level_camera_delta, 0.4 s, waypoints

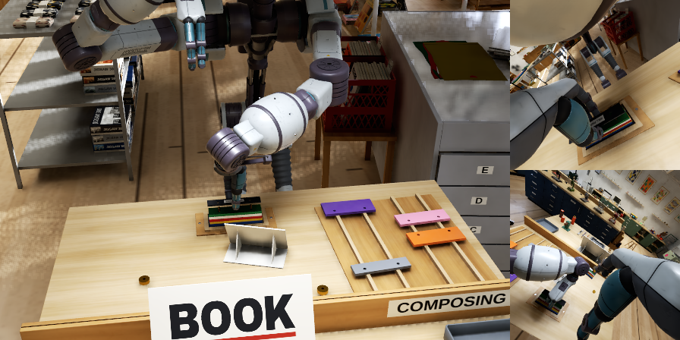R -161 525 1510, 0 100 0, 16 0 -99, 119, tips 21 -14 152, 30 130 154, 6 130 155. L -71 932 1445, 0 100 0, 12 0 -99, 23, tips 22 -37 153, 30 -80 155, 6 -80 154. Base. Camera 1022, -1 50 86, 100 2 0

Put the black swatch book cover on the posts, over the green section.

R500500500 L501504500500500500485t503486496i500509497m500505498 B500500500
